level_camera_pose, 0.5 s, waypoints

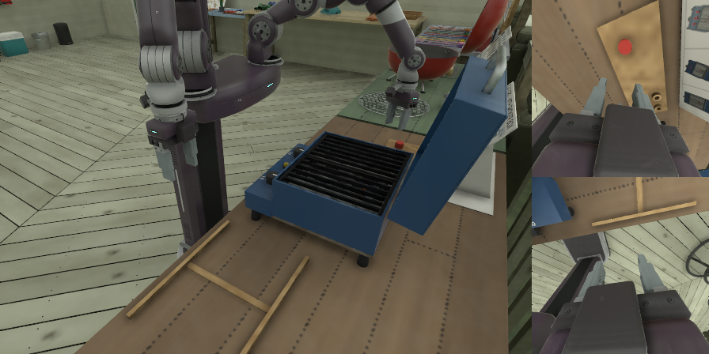R -191 377 596, 0 100 1, -53 1 -85, 60. L 464 475 1042, -2 100 -1, 47 0 -88, 48. Base. Camera 594, 0 56 83, 100 0 0
R452594399500600501447501415060 L616619510498600499547500412048 B500500500

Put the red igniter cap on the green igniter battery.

L628630517500600500547500412048 B501500500
